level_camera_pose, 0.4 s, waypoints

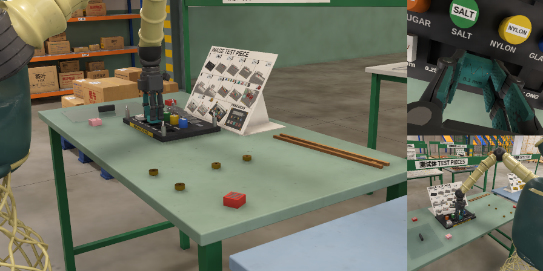R -193 406 1733, 0 100 1, 52 0 -86, 37. Base. Camera 466, -1 27 96, 100 3 0
R452601683500600501552500414037 B500500500

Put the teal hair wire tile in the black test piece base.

R452602684500600501552500414000
